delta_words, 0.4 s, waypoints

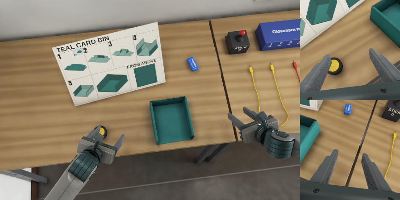R 344 1145 371, -25 73 64, 93 0 36, 56. L -156 1178 299, 21 76 61, 94 0 -33, 90. Base. Camera 2096, 0 94 35, 100 0 0

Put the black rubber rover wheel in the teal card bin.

R left 1 down 1 tipaway 0 L left 62 down 27 away 4 tipaway 1 ccw 12 B501500500
